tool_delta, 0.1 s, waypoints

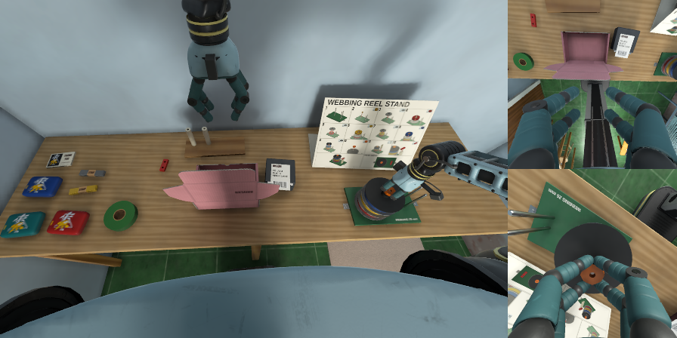R 470 651 285, 1 100 1, -83 1 -56, 0, tips 20 -6 130, 19 9 130, -19 10 130, -19 -10 130. L -67 307 316, 1 99 -12, 100 0 6, 36, tips 18 26 131, 19 -26 131, -19 -26 131, -19 26 131. Base. Camera 1603, 0 87 49, 100 0 0

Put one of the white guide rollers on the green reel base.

R500501499500500536500t498513493i500480490m500481490r500520489 L500499500499499499501t500500500i500500500m500499500r500501500 B500500500
